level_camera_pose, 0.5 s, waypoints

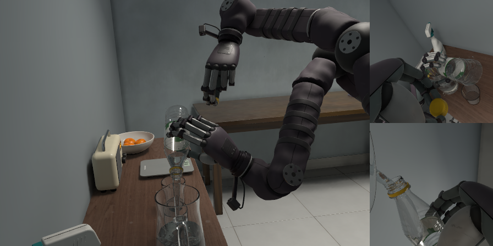R -36 261 755, -83 -6 55, -26 -84 -49, 49, tips 17 9 140, 21 73 141, 4 74 140, -12 72 136, -28 69 120. L 68 178 850, -9 99 11, 38 -7 92, 23, tips 15 -22 140, 24 -61 140, 6 -59 140, -9 -36 57, -23 -36 51. Camera 1358, -2 27 96, 100 6 0
R491565439417494555474416451049t500500500i500500500m500500500r500500500l500500500 L517545463491599511538493592023t500500500i500500500m500500500r500500500l500500500

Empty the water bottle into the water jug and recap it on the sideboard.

R491561435417484553474427437035t500532494i499481495m500491498r500496499 L517544463490599511537493593008t502480495i498515494m500506498l500501501
